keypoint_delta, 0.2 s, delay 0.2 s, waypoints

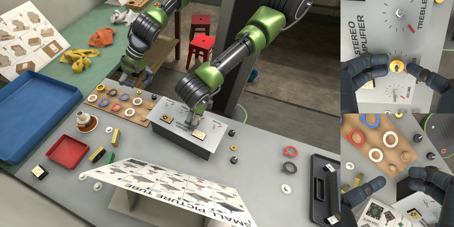R -152 538 534, 0 100 0, 89 0 45, 34, tips 0 -26 129, 12 25 131, -12 25 130. L 83 584 387, -1 100 0, 56 1 83, 26, tips 0 23 130, 12 -21 131, -12 -21 131. Base. Camera 703, -3 81 58, 100 4 0

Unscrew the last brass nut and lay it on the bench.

R501499499502500503495500499t500500500i500500500m500500500 L499500498527500460477500540t500501500i500500500m500499500 B500501500
